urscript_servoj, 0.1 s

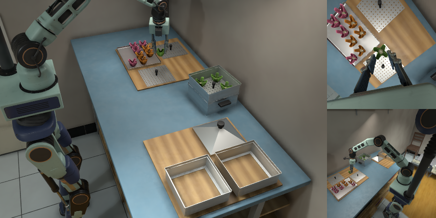R joints -12 50 7 74 5 47 -51, 641 220 983, 10 19 -98, 90 -44 1, 42. Torso joints 446. Base. Camera 118 -1148 1822, 28 71 -65, 93 -37 0
servoj([-0.2059, 0.8775, 0.1209, 1.2967, 0.0870, 0.8221, -0.8886])
rq_move(177)
set_torso([0.446])
set_base([0.000, 0.000, 0.0000])

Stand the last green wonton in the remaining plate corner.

servoj([-0.1508, 0.8402, 0.0887, 1.3096, 0.1061, 0.8488, -0.8380])
rq_move(181)
